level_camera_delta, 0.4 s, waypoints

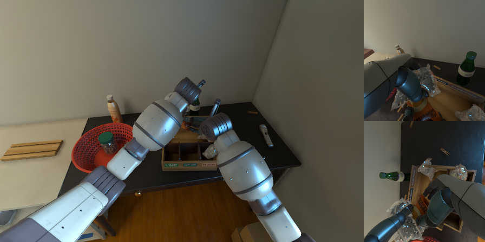R 33 560 608, -74 30 60, 55 79 27, 68, tips 22 14 153, 30 102 155, 6 103 154. L -16 544 676, 18 96 21, 78 -1 -63, 20, tips 21 -34 153, 29 -75 154, 6 -76 154. Base. Head 8 42. Camera 1532, 0 67 74, 100 0 0

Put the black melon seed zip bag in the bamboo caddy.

R500500500500500500485t500507500i500492500m500492500 L500499500500500500485t501486497i500508497m500503498 B500500500
